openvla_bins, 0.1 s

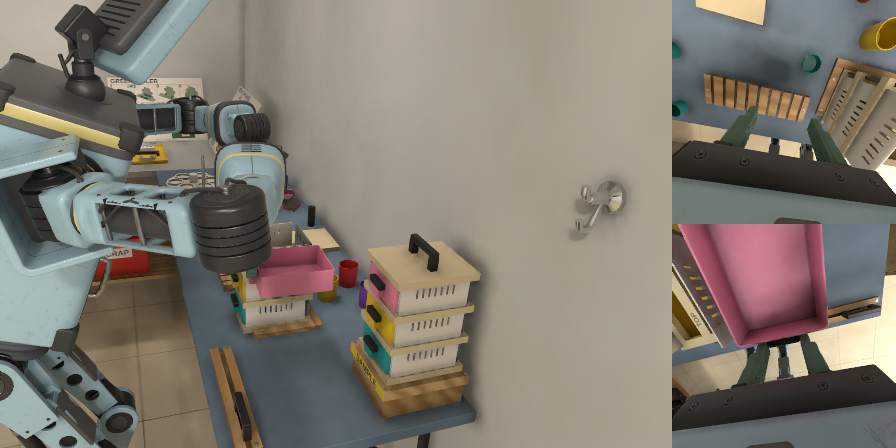R -170 80 1088, -7 91 40, 31 40 -86, 43. L -216 -40 1425, -7 92 40, 35 39 -85, 70. Base. Camera 738, 6 -91 -40

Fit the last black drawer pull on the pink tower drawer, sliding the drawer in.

125 112 130 128 127 128 76 128 128 128 128 128 128 162 128 128 128
